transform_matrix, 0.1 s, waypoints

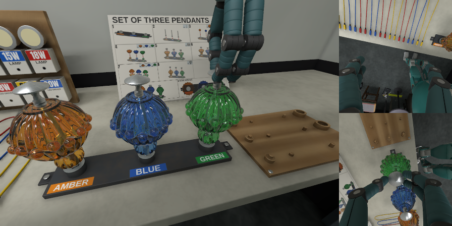R 385 -174 182, -1 0 -100, -96 27 1, 29, tips 0 -23 145, 12 23 146, -12 24 146. L 335 372 292, 0 0 -100, 7 -100 0, 126, tips 0 75 145, 12 -74 147, -12 -74 147. Base. Head -18 32. Camera 193 -28 242, 80 -26 -53, -31 -95 0
right matrix: -0.267 -0.964 -0.012 0.385 -0.964 0.267 -0.001 -0.174 0.004 0.011 -1.000 0.182; gripper: 0.029; thumb: 0.000 -0.023 0.145; index: 0.012 0.023 0.146; middle: -0.012 0.024 0.146
left matrix: 0.998 0.070 -0.002 0.335 0.070 -0.998 -0.001 0.372 -0.002 0.001 -1.000 0.292; gripper: 0.126; thumb: 0.000 0.075 0.145; index: 0.012 -0.074 0.147; middle: -0.012 -0.074 0.147
base: 0.000 0.000 0.000
head: -0.312 0.563

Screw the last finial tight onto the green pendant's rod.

right matrix: -0.936 -0.353 -0.006 0.385 -0.353 0.936 -0.001 -0.174 0.006 0.002 -1.000 0.183; gripper: 0.015; thumb: 0.000 -0.015 0.142; index: 0.012 0.018 0.144; middle: -0.012 0.017 0.145
left matrix: 0.998 0.065 0.003 0.335 0.065 -0.998 -0.001 0.372 0.003 0.001 -1.000 0.292
head: -0.306 0.559
